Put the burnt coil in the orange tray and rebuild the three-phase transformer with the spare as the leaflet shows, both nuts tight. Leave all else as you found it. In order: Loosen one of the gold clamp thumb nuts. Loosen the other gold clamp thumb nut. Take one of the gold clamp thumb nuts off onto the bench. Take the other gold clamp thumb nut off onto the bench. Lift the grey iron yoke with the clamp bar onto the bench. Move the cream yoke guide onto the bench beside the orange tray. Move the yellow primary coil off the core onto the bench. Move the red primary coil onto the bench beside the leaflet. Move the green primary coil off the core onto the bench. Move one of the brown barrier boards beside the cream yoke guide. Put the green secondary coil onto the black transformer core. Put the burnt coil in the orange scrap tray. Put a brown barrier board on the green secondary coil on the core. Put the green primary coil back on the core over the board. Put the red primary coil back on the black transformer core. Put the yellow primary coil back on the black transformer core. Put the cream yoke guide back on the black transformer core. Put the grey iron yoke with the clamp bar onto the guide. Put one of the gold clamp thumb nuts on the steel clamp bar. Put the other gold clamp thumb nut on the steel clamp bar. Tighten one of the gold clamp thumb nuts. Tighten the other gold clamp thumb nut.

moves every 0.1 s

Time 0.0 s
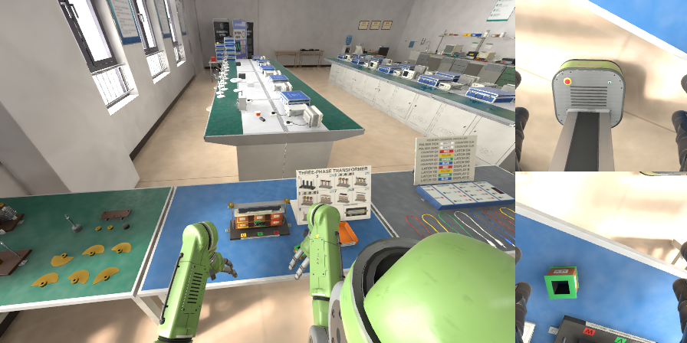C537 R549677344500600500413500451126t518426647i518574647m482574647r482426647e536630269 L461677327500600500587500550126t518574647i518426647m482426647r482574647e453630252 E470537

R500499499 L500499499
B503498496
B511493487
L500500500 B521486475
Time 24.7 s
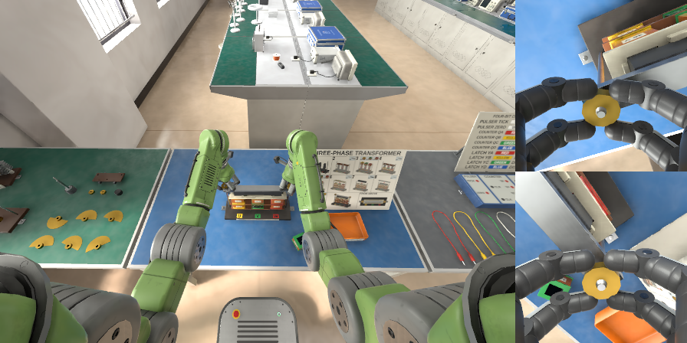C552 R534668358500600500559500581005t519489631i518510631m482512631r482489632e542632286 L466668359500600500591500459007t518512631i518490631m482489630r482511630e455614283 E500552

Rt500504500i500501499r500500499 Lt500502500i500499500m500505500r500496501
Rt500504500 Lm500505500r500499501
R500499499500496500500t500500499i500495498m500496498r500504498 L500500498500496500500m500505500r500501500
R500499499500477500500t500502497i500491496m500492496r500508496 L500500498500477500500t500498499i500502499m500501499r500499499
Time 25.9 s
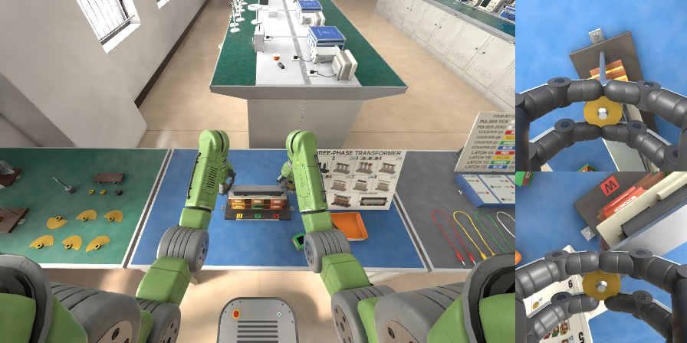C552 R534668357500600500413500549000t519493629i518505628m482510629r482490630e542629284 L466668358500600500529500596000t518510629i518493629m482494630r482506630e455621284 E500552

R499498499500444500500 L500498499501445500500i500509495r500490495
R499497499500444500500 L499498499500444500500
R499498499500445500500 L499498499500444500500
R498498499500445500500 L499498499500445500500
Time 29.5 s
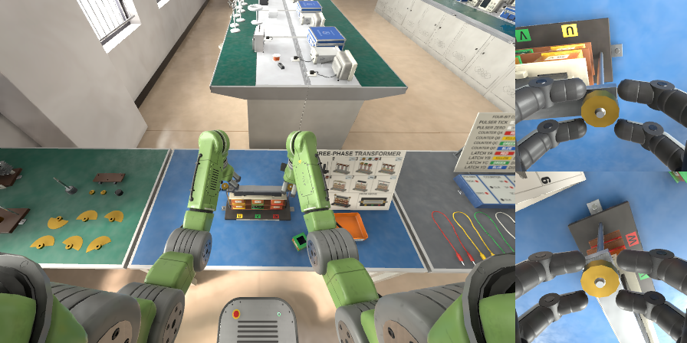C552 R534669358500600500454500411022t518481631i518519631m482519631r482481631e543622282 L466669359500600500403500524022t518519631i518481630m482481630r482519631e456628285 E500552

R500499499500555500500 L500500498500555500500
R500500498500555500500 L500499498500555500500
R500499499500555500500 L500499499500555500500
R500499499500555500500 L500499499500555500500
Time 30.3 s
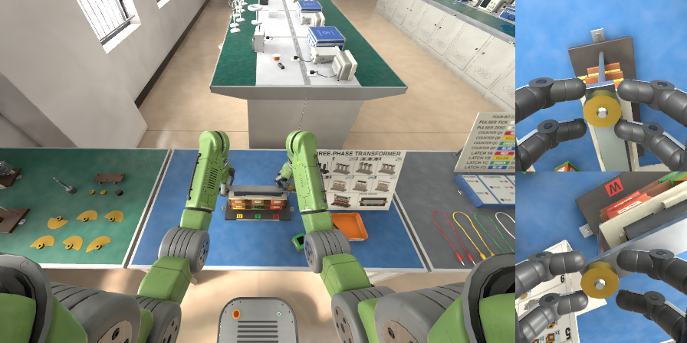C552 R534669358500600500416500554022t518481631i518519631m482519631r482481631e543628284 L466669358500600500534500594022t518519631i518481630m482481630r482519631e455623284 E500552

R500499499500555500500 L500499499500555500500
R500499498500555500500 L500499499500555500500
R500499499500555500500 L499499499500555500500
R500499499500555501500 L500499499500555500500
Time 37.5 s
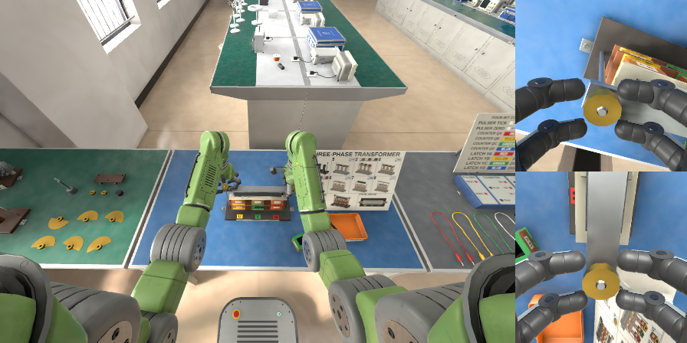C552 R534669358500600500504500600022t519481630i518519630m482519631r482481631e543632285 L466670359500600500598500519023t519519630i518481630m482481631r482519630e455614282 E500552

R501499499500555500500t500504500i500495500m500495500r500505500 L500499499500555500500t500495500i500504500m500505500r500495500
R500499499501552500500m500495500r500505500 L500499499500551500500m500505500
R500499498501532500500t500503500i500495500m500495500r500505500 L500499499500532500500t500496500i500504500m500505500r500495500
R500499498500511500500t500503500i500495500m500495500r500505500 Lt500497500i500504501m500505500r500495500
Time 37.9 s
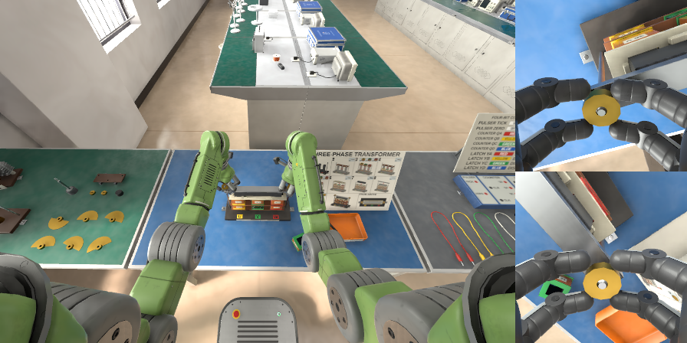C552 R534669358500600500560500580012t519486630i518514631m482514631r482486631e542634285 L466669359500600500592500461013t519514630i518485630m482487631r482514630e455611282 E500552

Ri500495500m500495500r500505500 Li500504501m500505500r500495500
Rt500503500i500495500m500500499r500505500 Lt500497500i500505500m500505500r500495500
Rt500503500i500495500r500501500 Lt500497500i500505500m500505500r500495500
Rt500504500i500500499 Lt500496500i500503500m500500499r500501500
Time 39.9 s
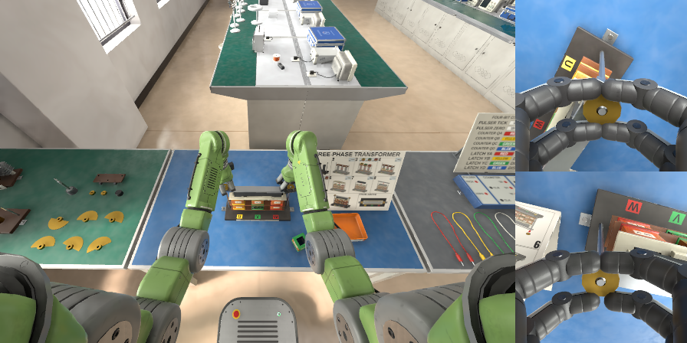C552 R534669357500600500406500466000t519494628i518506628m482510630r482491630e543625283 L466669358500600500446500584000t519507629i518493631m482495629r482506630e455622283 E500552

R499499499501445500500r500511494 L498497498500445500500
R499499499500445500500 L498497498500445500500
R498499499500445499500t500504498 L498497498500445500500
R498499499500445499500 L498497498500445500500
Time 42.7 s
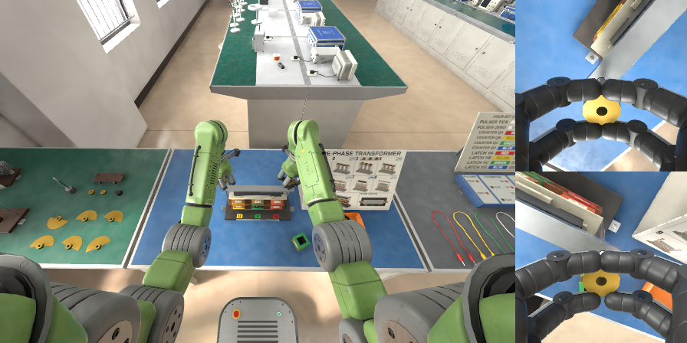C552 R533657357500600501590500544000t519494629i518506629m482510630r482492631e543606280 L465658358500600500559500419000t519507629i518492630m482495630r482507630e456624287 E500552

R497483484500512500500 L489489491500515500500
R495496479499516500500 L487497491500517500500
R494507478499518500500e500514485 L487502491500518500500i500508495m500507495r500492495
R494513477499519500500e500520483 L487505491500518500500t499496498m500508495r500491495
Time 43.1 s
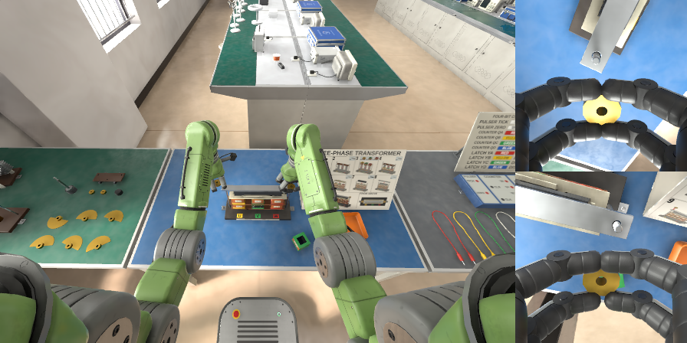C552 R531656348500600500598500521000t519494629i518506629m482510630r482492631e543608274 L460657355500600500536500407000t519507629i518493630m482495630r482507630e454621283 E500552

R494516477499519500500 L487506491500518500500i500509494m500509495r500491494
R495517477500518500500 L487506491500518500500
R495518476500518500500 L487507490500518500500
R494519476500518500500 L487509490500518501500
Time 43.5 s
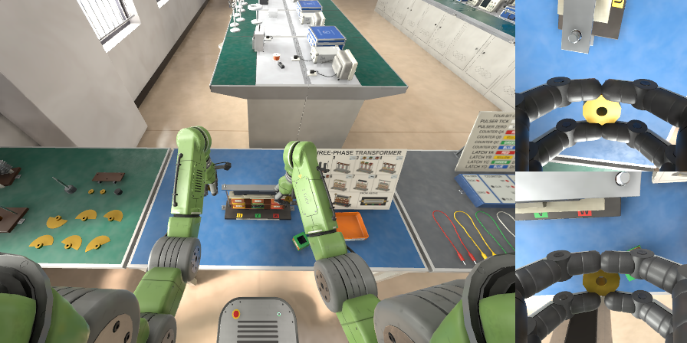C552 R529663339500600501600500493000t519494629i518506629m482510630r482492631e544615265 L454660351500600500509500400000t519507629i518493630m482495629r482507630e451623279 E500552

R494519476499518500500 L487510490499518501500
R494520476499519500500 L487510490499517500500
R495521477500519500500 L487511491500517500500
R495523477500518500500 L487513491500518500500
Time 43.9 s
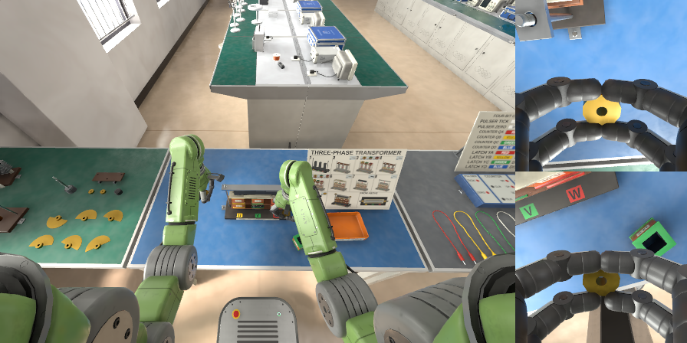C552 R526672329500600500594500465000t519494629i518506629m482510630r482492631e545622256 L448665348500600500482500402000t519507629i518493630m482495629r482507630e449625275 E500552

R495523476499518500500 L487513490500518500500
R495525476500518500500 L487515490500518500500
R494526477500518500500 L488518491500518500500
R494529477500519501500 L488525491500517500500
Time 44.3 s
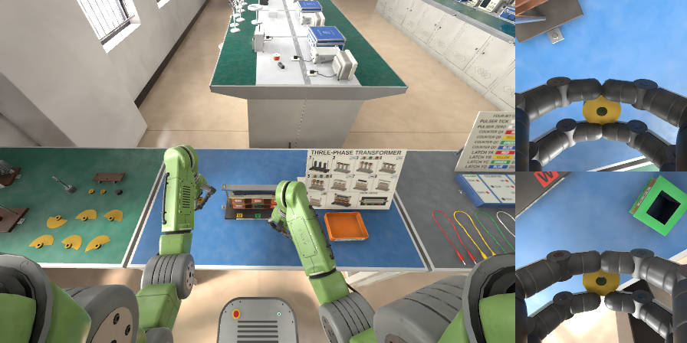C552 R523684319500600500581500441000t519494629i518506629m482510630r482492631e547629247 L443673344500600499456500410000t519507629i518493630m482495629r482507630e448628270 E500552

R494532477500519501500 L489533491501516500500
R495538479500517500500 L492541494501511501500
R496544482500514500500 L497547497
R498543488500509500500 L500550499
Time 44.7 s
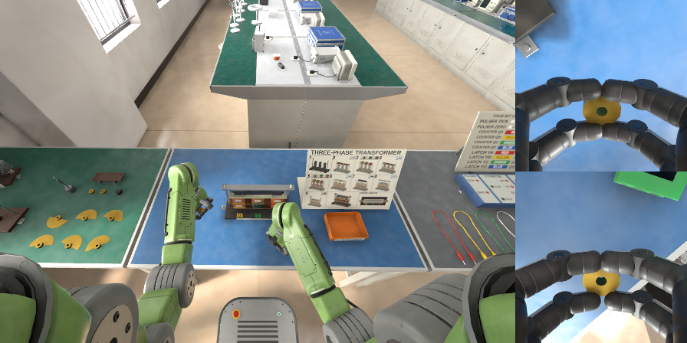C552 R521702311500600499565499424000t519494629i518506629m482510630r482492631e549635240 L440692342500600499445499417000t519507629i518493630m482495629r482507630e447635267 E500552

R500536495 L501551499
R500526499 L501545499
R500517499501500501500 L501535499
R500510499t500500499i500497497m500496496r500506495 L501524499
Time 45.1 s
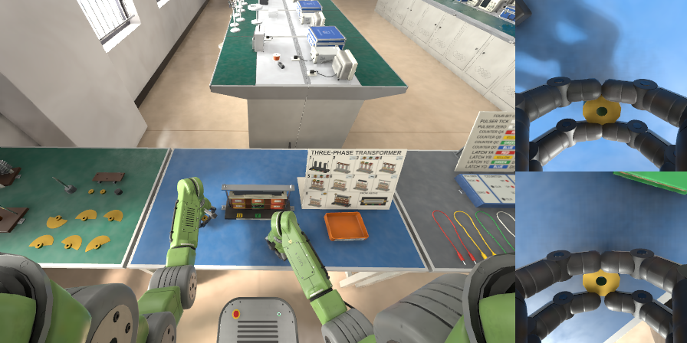C552 R521712310500600499563500423000t519494629i518506629m482510630r482492631e549638239 L440710342500600499445499417000t519507629i518493630m482495629r482507630e447639266 E500552

R501506499t500489502i500510501m500507499r500493499 L501515498
Rt500478502i500522502m500518500r500481500 L500509499t500500499i500505496m500504497r500495496
Rt500476503i500524502m500521501r500477500 L500506499t500511501i500492499m500490500r500509500
Rt500480502i500517501r500479500 Lt500521503i500479500m500477501r500521501e499483505
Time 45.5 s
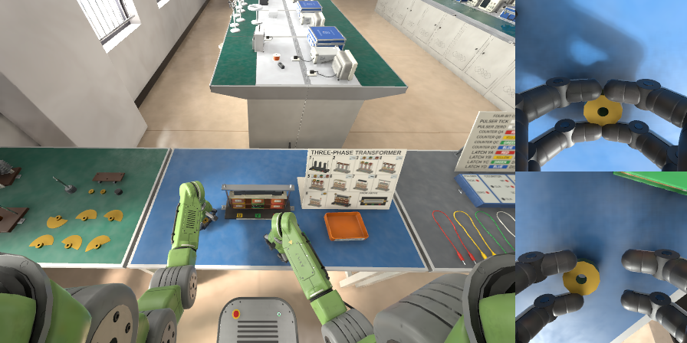C552 R521713311500600500563500423038t519472631i518526631m482526630r482474630e549639240 L440714342500600500445500417007t519513629i518490630m482492629r482509629e447640266 E500552

Rt500487501r500485499 Lt500522503i500476501m500474502r500524502
Rt499494500r500492500 Lt500518501m500481501r500522501
R500500499t499502500r500501501 Lt499510499i500492500m500491500
Rt500505499r500504501 Lt500502499r500503499e499483505
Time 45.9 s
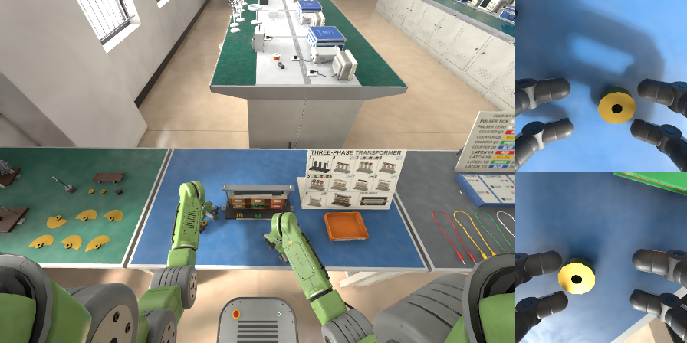C552 R521713311500600500564500423049t518465632i518531631m482531630r482465630e549639240 L440714342500600500445500416049t518535631i518469631m482469631r482534631e447640266 E500552

Rt500505499 Lt500497500e499483505
Rr500503500 Lt500496500r500497500
Lt500498500
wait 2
L500496499
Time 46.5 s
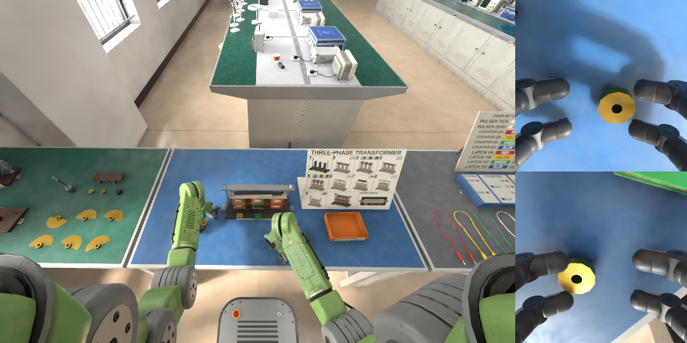C552 R521713311500600500564500423046t518469631i518531631m482531630r482469631e549639240 L440714342500600500445500416046t519531631i518469631m482469631r482531631e447640266 E500552

R500500499 L501485499
L503472497500502499500
R501500499 L510461492500509499500
L518456487499517500500
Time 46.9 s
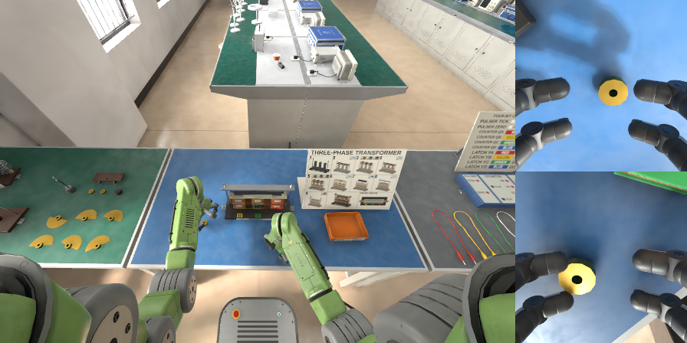C552 R521714311500600500564500423046t518469631i518531631m482531630r482469631e549639240 L442703341500600501440501420046t519531631i518469631m482469631r482531631e448639263 E500552

L526457484499524500500
L531460482499529500500
L533462483499532500500
L530468486499530500500
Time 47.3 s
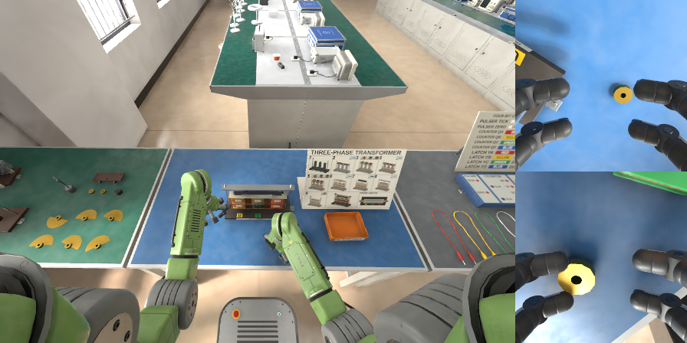C552 R521714311500600500564500423046t518469631i518531631m482531630r482469631e549639240 L454685334500600501413500450046t519531631i518469631m482469631r482531631e450635258 E500552

L518482492499518500500
hold
hold
L500499500
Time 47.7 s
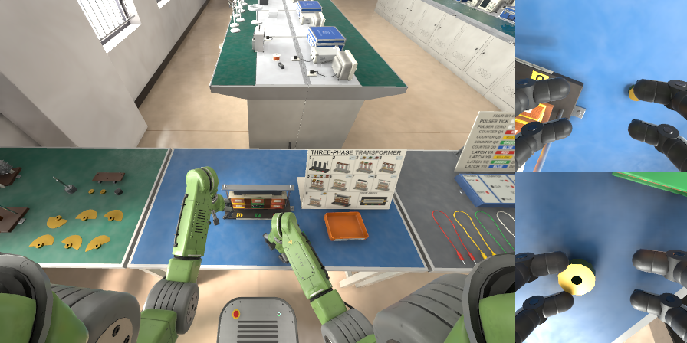C552 R521714311500600500564500423046t518469631i518531631m482531630r482469631e549639240 L458681332500600500406500465046t519531631i518469631m482469631r482531631e451634257 E500552

hold
hold
Lt500502503i500497503m500497503r500503503
Lt500512511i500486512m500487512r500514512
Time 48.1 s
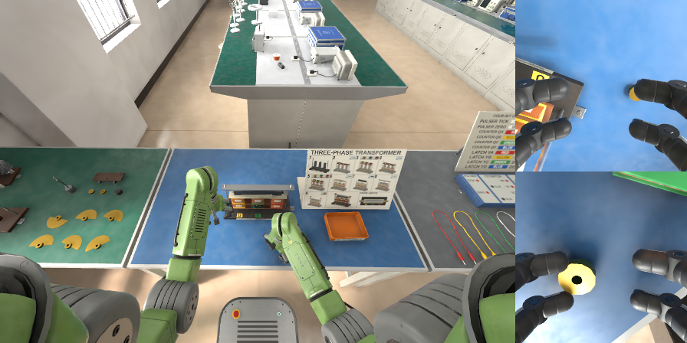C552 R521714311500600500564500423046t518469631i518531631m482531630r482469631e549639240 L458681332500600500406500465049t519532633i518467632m482467632r482533632e451633257 E500552

Lt500525515i500471516m500471516r500529516
Lt500534512i500464512m500464512r500537512
Lt500528505i500476505m500476505r500524505
Lt500518500i500485500m500485500r500515500
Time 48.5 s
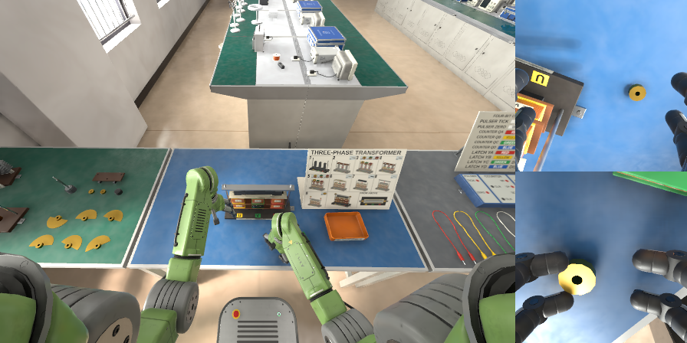C552 R521714311500600500564500423046t518469631i518531631m482531630r482469631e549639240 L458681332500600500406500465122t519569647i518431647m482431647r482569647e451633257 E500552

hold
hold
hold
R500500499t500498501i500502501m500502501r500498501 L501488500500501500500
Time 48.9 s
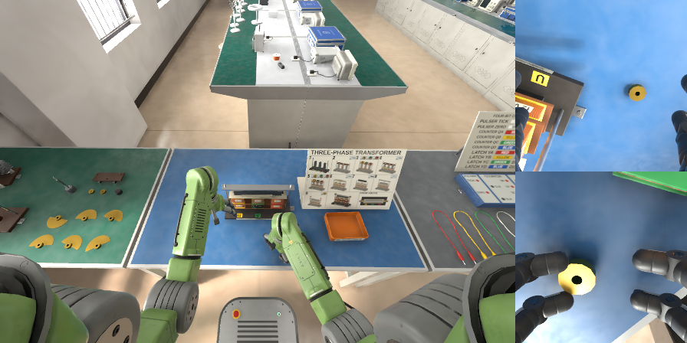C552 R521714311500600500564500423046t518469631i518531631m482531630r482469631e549639240 L458680332500600500406500465126t519574646i518426646m482426646r482574647e451633257 E500552

Rt500497503i500503503m500503503r500497503 L503475501500504500500t500495500i500503500m500503500r500497500
R500500499 L509465505500512500500t500489500i500509500m500509500r500491500
R500500499m500501502 L515460508500521500500t500488500i500512500m500512500r500488500
L520463511500526500500t500490500i500511500m500511500r500489500
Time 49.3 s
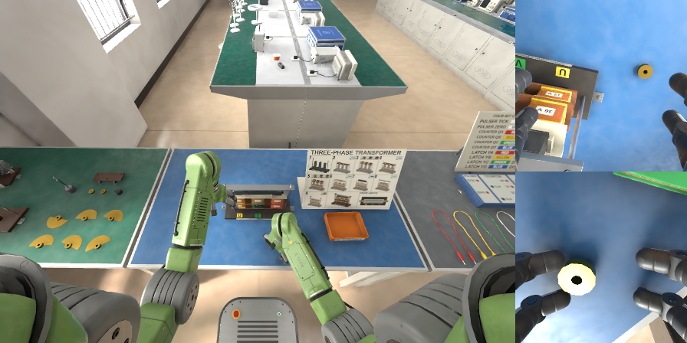C552 R521714311500600500564500423052t518466634i518534633m482534633r482466634e549639240 L463665335500600500401500487110t519562646i518437647m482437647r482564647e452626261 E500552

L521469513500528500500t500493501i500511500m500511500r500489500
Re500501500 L521476513500528500500t500495500i500511500m500511500r500489500e507471516
L521482512500528500500t500496500i500511500m500511500r500489500
L521487512500528500500t500495500i500511500m500511500r500489500
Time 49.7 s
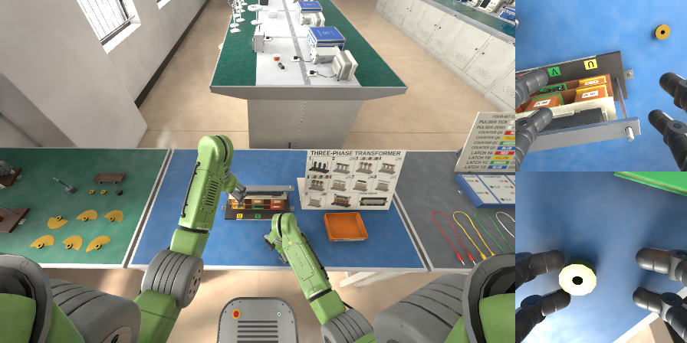C552 R521715311500600500564500423052t518466634i518534634m482534633r482466634e549640240 L472657341499600500404500530090t519555647i518449647m482449647r482551647e455616268 E500552

L521493512500528500500t500493500i500511500m500511500r500489500
L521496513500528499500t500492500i500512500m500512500r500489500
L521498513500528499500t500491500i500512500m500512500r500489500
L520499513501528499500t500491500i500512500m500512500r500488500
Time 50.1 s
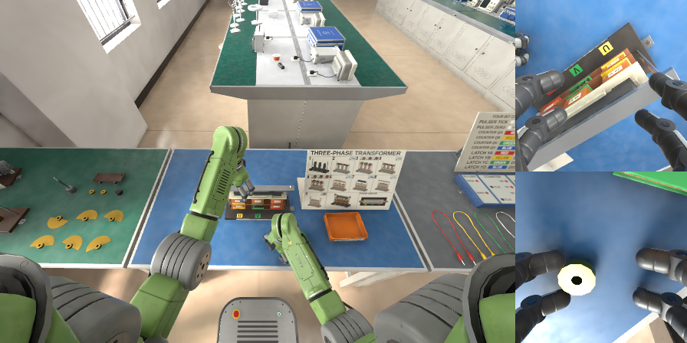C552 R521715311500600500564500423052t518466634i518534634m482534633r482466634e549640240 L482655347500600499426500567066t519545647i518463647m482463647r482538647e459612275 E500552

L520500512501528500500t500491500i500505500m500505500r500495500
L520500512501527500500t500491500i500505500m500505500r500495500
L521501512501527499500t500489500r500496500
L521503512501528499500t500498500i500507499m500507499r500493499
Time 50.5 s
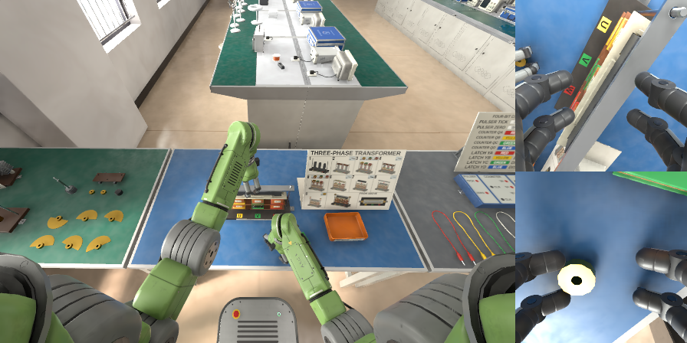C552 R521715311500600500564500423052t518466634i518534634m482534633r482466634e549640240 L491656353500600499460501592048t519533647i518469647m482469647r482531647e464609281 E500552

L520505512501528500500t500499500i500502500m500502500r500498500
L517506511501524500500t500498500i500501500m500501500r500499500
L515505509500520499500t500492499i500506499m500506499r500494499
L510504506500515499500t500498500i500499500m500499500r500501500
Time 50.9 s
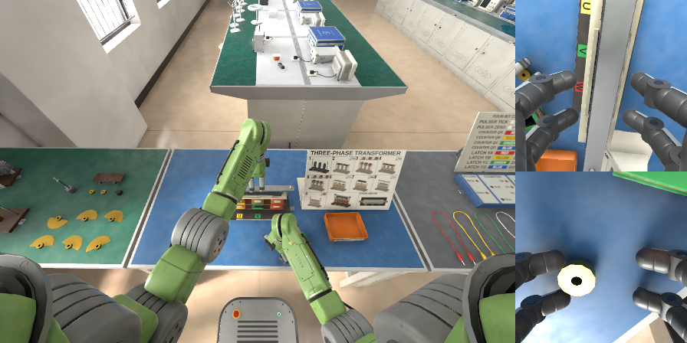C552 R521715310500600500564500423052t518466634i518534634m482534633r482466634e549640239 L498658357500600499493501600040t519529646i518474646m482474646r482527646e468606287 E500552

L506503503501509499500t500499500
L503502501501505500500
L502500500501504500500
hold
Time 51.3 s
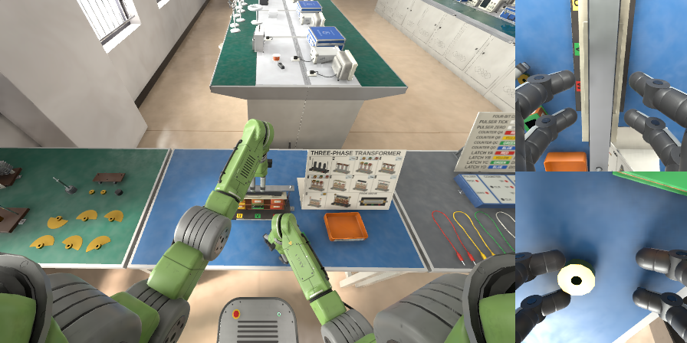C552 R521715310500600500564500423052t518466634i518534634m482534633r482466634e549640239 L500659358500600500502500600043t519530647i518471647m482471647r482530647e469606288 E500552

hold
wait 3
R499500500 L499500499
hold
hold
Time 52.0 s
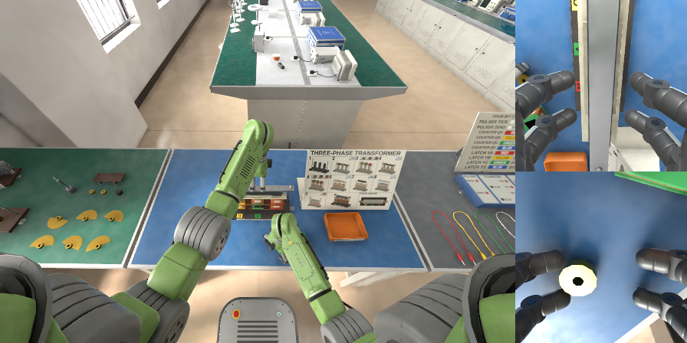C552 R521715311500600500564500423052t518466634i518534634m482534633r482466634e549640240 L500659359500600500502500600043t519530647i518471647m482471647r482530647e469606288 E500552

hold
Rt500502498i500499500m500499500r500501500e500507500 L500508498
R500497499t500507497i500491498m500491498r500509498 L500516498
R500486499t500502497i500498497m500498497r500502497 L500521498
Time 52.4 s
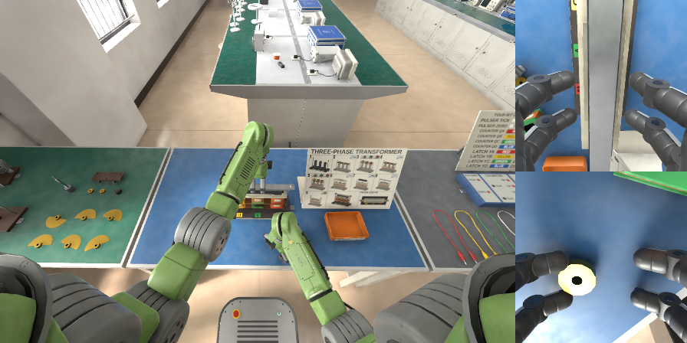C552 R521712310500600500564500423044t518470631i518530633m482530632r482470633e549640239 L500662358500600500502500600043t519530647i518471647m482471647r482530647e469607288 E500552

R500474500t500504499i500493498m500493498r500507498 L500520499t500497500i500503500m500503500r500497500
R504464503t500511495i500482491m500482491r500518491 L500518498t500495500i500505500m500505500r500495500
R510457506t500499500i500502499m500502499r500498499 L499512499t500495500r500495500
R516454510m500507501 L499508499t500495500i500505500m500505500r500495500
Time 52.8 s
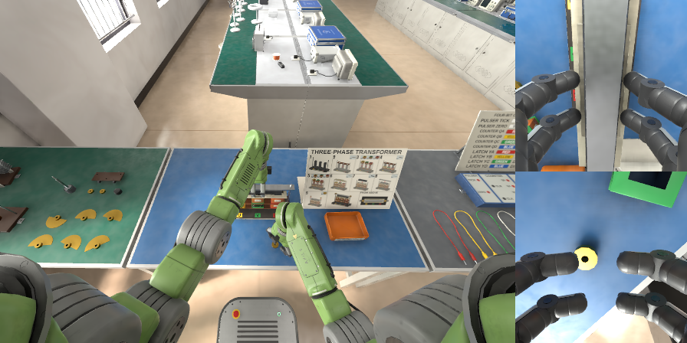C552 R524696313499600501564501423032t518474629i518522628m482522628r482478628e549637239 L500669358500600500502500600034t519525647i518475647m482475647r482525647e469611288 E500552

R520455514 L499505499t500495500i500505500m500505500r500495500
R523458516 L500502499t500495500i500505500m500505500r500495500
R526461518 Lt499500500i500505500m500505500r500495500
R528462519 Lt500499500i500501500m500501500r500499500
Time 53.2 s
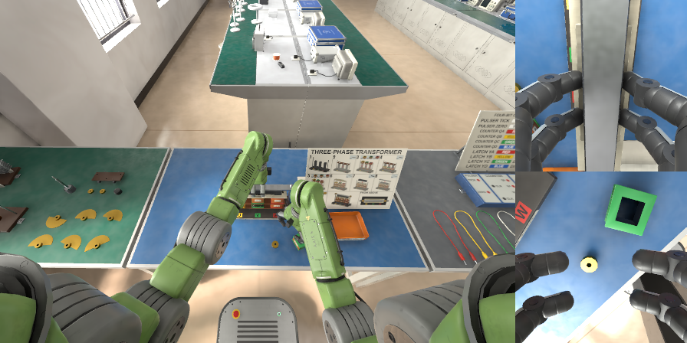C552 R535678320499600500563501423046t518469631i518531630m482531631r482469630e548631244 L500670358500600500502500600028t518523647i518479647m482479647r482522647e469612288 E500552

R530463520 Lt500484494i500522491m500522491r500478491
R532466521 Lt500469484i500540477m500540477r500459476
R533469522 Lt500460476i500550463m500550463r500448462
R535473523
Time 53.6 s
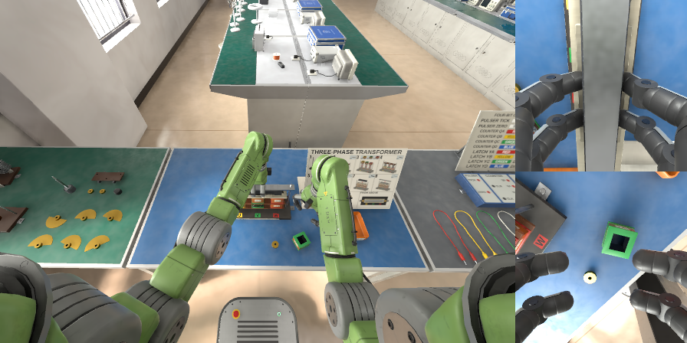C552 R549664329499600500564501423046t518469631i518531630m482531631r482469630e548623253 L500671358500600500502500600023t518520646i518481646m482481645r482520646e469612287 E500552

R537477524 L500496498r500450464
R539484526 L500486498
R539491526 L500474499
R535496522 L500462500
